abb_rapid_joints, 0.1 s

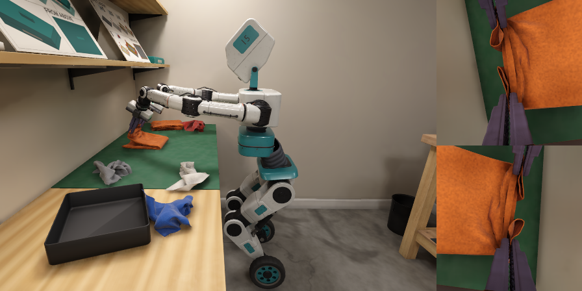R joints 93 13 -80 51 -101 67 -56, 732 -65 103, 50 25 -83, 86 0 52, 4. L joints 97 14 -89 50 -93 63 -56, 734 71 102, 50 -25 -83, -86 0 -52, 4. Torso joints 223. Base. Camera 172 1336 443, 6 -95 -31, -100 -7 2
T_ROB_R: MoveAbsJ [92.9,13.2,-79.9,50.7,-101.3,66.8,-56.2], vmax, fine, tool0;
T_ROB_R: g_MoveTo 3.6;
T_ROB_L: MoveAbsJ [96.6,13.9,-89.0,50.3,-93.3,62.8,-56.2], vmax, fine, tool0;
T_ROB_L: g_MoveTo 3.8;
Set_torso [223.4];
Set_base [0.0,0.0,0.0];

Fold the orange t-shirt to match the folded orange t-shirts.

T_ROB_R: MoveAbsJ [91.0,10.2,-80.1,43.9,-101.6,63.4,-59.9], vmax, fine, tool0;
T_ROB_R: g_MoveTo 0.0;
T_ROB_L: MoveAbsJ [94.2,10.7,-88.8,43.4,-93.2,60.2,-60.3], vmax, fine, tool0;
T_ROB_L: g_MoveTo 5.2;
Set_base [0.0,0.1,0.0];
